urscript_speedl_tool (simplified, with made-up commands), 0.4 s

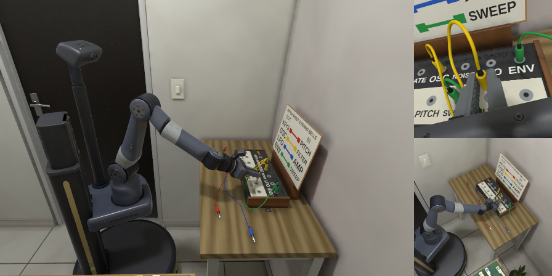R 235 586 811, 88 43 20, 22 0 -98, 13. Base. Camera 696, 1 46 89, 100 -3 0

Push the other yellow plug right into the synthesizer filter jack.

speedl(in_tool([-0.029, 0.000, 0.014, 0.00, 0.00, 0.00]), a=5)
rq_move(254)
set_base([0.000, 0.000, 0.000])
